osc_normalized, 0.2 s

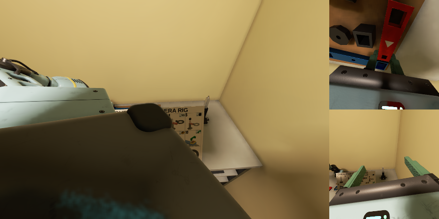R 379 -62 1372, 52 85 -7, 84 -50 20, 110. L 79 737 839, 13 25 -96, -88 47 0, 33. Base. Head 57 43. Camera 112 70 1399, 39 61 -69, 84 -54 0

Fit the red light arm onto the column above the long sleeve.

[0.000, 0.000, 0.000, 0.000, 0.000, 0.000, -1.00, 0.025, -0.026, 0.215, -0.016, -0.005, 0.043, 1.00, 0.000, 0.000, 0.000, 0.000, 0.000]
